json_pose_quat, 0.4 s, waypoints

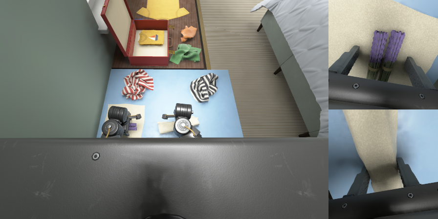R 357 -87 832, 0 0 -100, 98 21 0, 51. L 351 220 813, 0 0 -100, -100 4 0, 90. Base. Head 0 66. Camera 109 0 1617, 41 0 -91, 0 -100 0
{"right": {"position": [0.357, -0.087, 0.832], "rotation": [0.001, 0.628, 0.778, 0.002], "gripper": 0.051}, "left": {"position": [0.351, 0.220, 0.813], "rotation": [0.002, -0.692, 0.722, 0.001], "gripper": 0.090}, "base": [0.000, 0.000, 0.000], "head": [-0.002, 1.153]}

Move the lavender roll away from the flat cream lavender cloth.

{"right": {"position": [0.360, -0.152, 0.832], "rotation": [0.003, 0.514, 0.858, 0.000], "gripper": 0.050}, "left": {"position": [0.351, 0.182, 0.811], "rotation": [0.004, -0.692, 0.722, -0.001]}}
